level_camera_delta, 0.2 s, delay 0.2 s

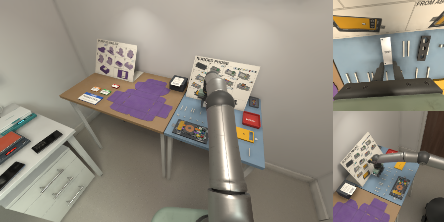R 262 660 715, 0 100 0, 92 0 -40, 24. Base. Camera 691, 0 70 71, 100 0 0

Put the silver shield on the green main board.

R500487500500500500491
